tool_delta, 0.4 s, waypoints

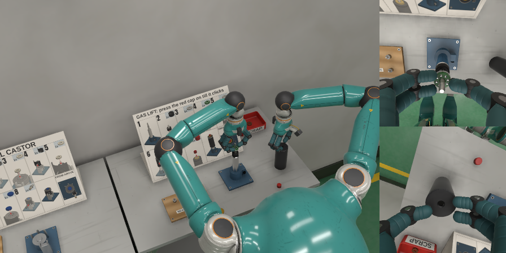R 264 1281 1228, 1 100 0, -69 1 -73, 28, tips 0 -23 130, 12 22 131, -12 22 130. L 75 1226 1178, 0 100 0, 93 0 37, 16, tips 0 17 130, 12 -16 131, -12 -16 131. Base. Camera 1404, -6 68 73, 100 8 0

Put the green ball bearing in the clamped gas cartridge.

R500500500500500500501t500500500i500500500m500500500 L499500501500500500510t500505500i500494500m500494500
